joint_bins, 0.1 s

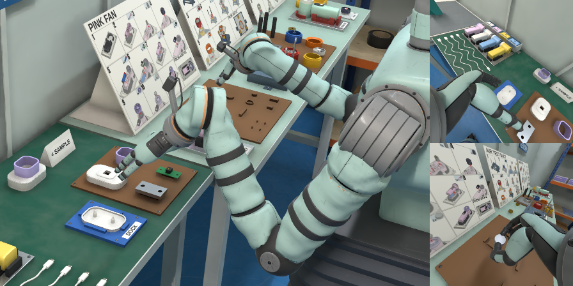R joints 22 25 -1 105 23 -108 130, 541 -384 93, 52 9 -85, 18 -98 0, 9, tips 14 24 90, 15 53 92, 5 38 53. L joints 25 0 -2 128 45 -138 147, 486 177 174, 51 -56 -66, -36 -83 43, 81, tips 13 10 103, 18 -89 104, 3 -90 105. Torso joints 271. Base. Camera -34 1239 897, 29 -82 -50, -92 -38 10

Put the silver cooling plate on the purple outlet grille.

131 118 123 129 121 122 132 0 128 128 128 128 128 128 128 128 128 128 128 128 128 128 128 128 255 128 128 128 128 128 128 128 128 128 128 128 128 128
